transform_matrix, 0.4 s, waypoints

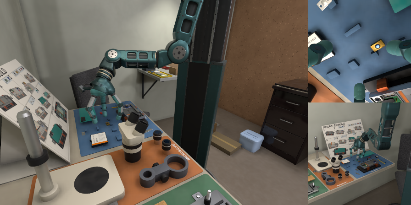R 363 -243 852, 12 15 -98, -99 14 -10, 83, tips 0 -50 152, 43 25 152, -43 25 152. Base. Camera 769 213 1160, -80 -46 -38, -50 86 2
matrix: -0.122 -0.985 0.119 0.363 -0.978 0.140 0.154 -0.243 -0.168 -0.097 -0.981 0.852; gripper: 0.083; thumb: 0.000 -0.050 0.152; index: 0.043 0.025 0.152; middle: -0.043 0.025 0.152
base: 0.000 0.000 0.000

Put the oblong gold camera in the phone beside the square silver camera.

matrix: 0.019 -0.996 0.091 0.360 -0.991 -0.007 0.136 -0.250 -0.134 -0.092 -0.987 0.852; gripper: 0.053; thumb: 0.000 -0.034 0.138; index: 0.029 0.016 0.138; middle: -0.029 0.017 0.138
base: 0.000 0.000 -0.001
